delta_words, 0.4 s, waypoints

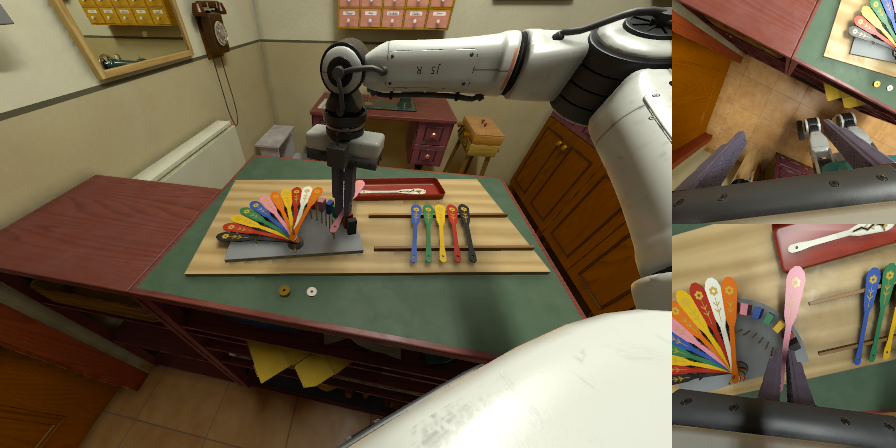R 16 326 387, 1 100 -1, 93 -1 -37, 8. L -408 140 78, 0 100 0, 91 0 41, 128. Base. Head -24 44. Camera 431, 0 69 72, 100 0 0

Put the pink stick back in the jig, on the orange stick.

R left 73 away 12 cw 3 close 8 L right 0 tipaway 0 B500500500 E501500
